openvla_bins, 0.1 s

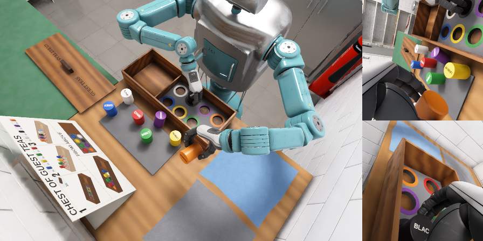R 59 -115 922, -2 42 91, 30 87 -39, 53, tips 15 12 124, 21 79 125, 4 80 125. L 46 96 678, -43 64 63, 61 72 -32, 41, tips 15 -18 124, 21 -74 125, 4 -74 125. Base. Camera 844, 3 -43 -90

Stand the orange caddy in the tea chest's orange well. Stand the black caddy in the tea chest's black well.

128 128 128 128 128 128 143 128 128 128 128 128 128 128 128 128 128 128 128 128 128 128 69 128 128 128 128 128 128 128 128 128 128 128 128
